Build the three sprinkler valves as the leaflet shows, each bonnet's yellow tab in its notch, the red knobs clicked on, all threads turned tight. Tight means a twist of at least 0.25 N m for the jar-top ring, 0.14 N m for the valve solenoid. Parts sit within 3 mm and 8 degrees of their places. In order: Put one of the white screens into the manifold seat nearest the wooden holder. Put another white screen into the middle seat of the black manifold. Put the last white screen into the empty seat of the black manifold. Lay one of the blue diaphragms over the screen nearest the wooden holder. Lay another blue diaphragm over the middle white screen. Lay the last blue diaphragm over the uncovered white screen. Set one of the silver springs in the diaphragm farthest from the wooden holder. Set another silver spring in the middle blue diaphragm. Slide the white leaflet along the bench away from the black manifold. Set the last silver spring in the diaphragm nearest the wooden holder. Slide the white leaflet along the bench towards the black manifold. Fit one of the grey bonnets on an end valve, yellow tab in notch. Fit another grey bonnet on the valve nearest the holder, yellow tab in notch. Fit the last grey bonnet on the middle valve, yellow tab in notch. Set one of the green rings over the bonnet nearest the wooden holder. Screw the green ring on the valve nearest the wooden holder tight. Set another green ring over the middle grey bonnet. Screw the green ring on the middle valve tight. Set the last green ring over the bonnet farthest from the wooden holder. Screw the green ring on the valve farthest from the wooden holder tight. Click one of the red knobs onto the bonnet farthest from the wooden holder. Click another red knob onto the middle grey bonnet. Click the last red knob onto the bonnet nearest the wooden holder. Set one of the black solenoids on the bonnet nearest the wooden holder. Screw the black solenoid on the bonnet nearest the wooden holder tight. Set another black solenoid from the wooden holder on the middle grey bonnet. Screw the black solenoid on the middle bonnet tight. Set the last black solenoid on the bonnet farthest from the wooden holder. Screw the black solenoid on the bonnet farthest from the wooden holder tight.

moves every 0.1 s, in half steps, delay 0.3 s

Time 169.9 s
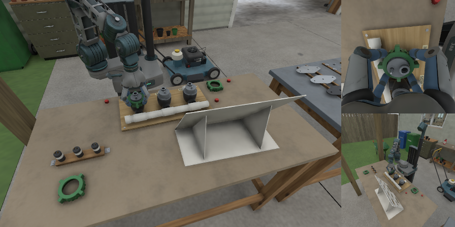C546 R452636408498600500566502576081t500450657i551500657m500550657r451500657e405537450

R505502504502616499500i483498497r516498497e505506504
R505504504503616501500i483498497r516498497
R505502504502616499500i483498497r516498497
R505502504503616498500i484498497r516498497
R505502504502616496500i484498496r516498497e503506508
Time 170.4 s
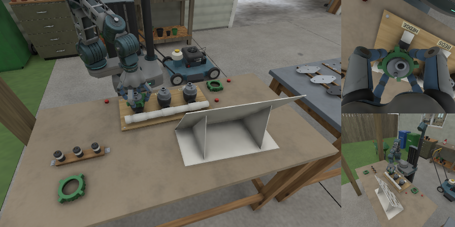C546 R451636408499600501598501478081t500449657i550500657m500549657r450500657e405538451

R505502504502614499500i484498496r517498497
R507502503502614499500i484497496r517497497
R507502503502616496500i484497497r517497497
R507502503499616496500i484497497r517497497e492496498
R507502503499616496500i484497497r517497497
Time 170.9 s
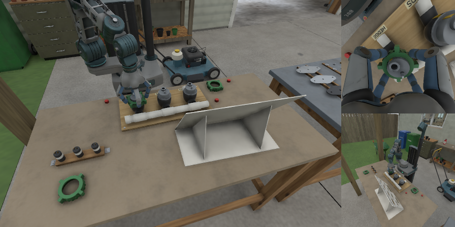C546 R451636408500600501527501404081t500450657i550500657m500550657r450500657e406538453

R507502503501616497500i483497497r517497497
R507502503501616497500i484497497r517497497
R507502503501612497500i483497496r516497497
R506502501498594497500i483497496r516497497
R506502501498572497500i483497496r516497497
